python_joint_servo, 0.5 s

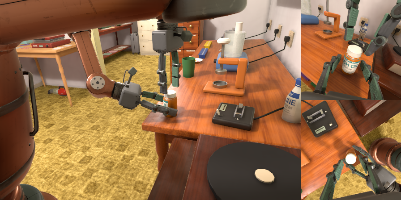R joints 85 67 -70 113 94 -88 147, 601 -234 123, 0 0 -100, -99 -12 0, 60. L joints 104 15 -128 99 -15 -55 -38, 600 -233 38, 67 -64 -37, -69 -72 0, 74. Torso joints 291. Camera 133 -654 372, 60 67 -44, 72 -69 -7
right.servo_j([1.488, 1.169, -1.224, 1.967, 1.645, -1.529, 2.570])
right.gripper.move(0.060)
left.servo_j([1.818, 0.267, -2.227, 1.725, -0.259, -0.962, -0.655])
left.gripper.move(0.074)
torso.move(0.291)

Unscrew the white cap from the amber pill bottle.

left.servo_j([1.817, 0.268, -2.223, 1.718, -0.258, -0.948, -0.651])
left.gripper.move(0.036)
